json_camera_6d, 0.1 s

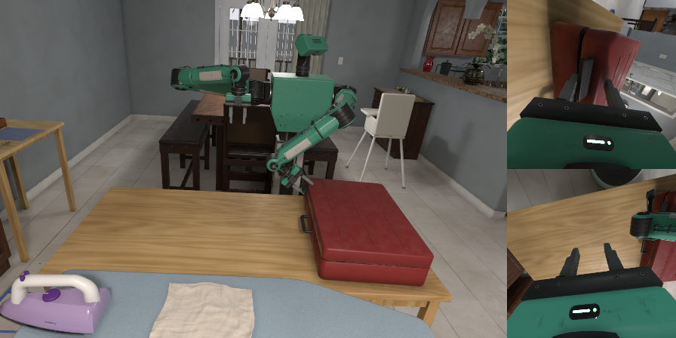R -73 -220 1478, -6 91 40, 100 5 3, 48. L 259 88 1580, 79 57 23, 62 -71 -34, 52. Base. Camera 1633, 6 -91 -41
{"right": {"position": [-0.073, -0.220, 1.478], "rotation": [-0.003, -0.403, 0.915, 0.998, 0.050, 0.025], "gripper": 0.048}, "left": {"position": [0.259, 0.088, 1.580], "rotation": [0.030, -0.408, 0.913, 0.618, -0.710, -0.338], "gripper": 0.052}, "base": [0.000, 0.000, 0.000]}

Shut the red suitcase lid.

{"right": {"position": [-0.072, -0.220, 1.478], "rotation": [-0.003, -0.403, 0.915, 0.998, 0.051, 0.025], "gripper": 0.048}, "left": {"position": [0.262, 0.093, 1.580], "rotation": [0.031, -0.409, 0.912, 0.618, -0.710, -0.339], "gripper": 0.050}, "base": [0.000, 0.000, 0.000]}
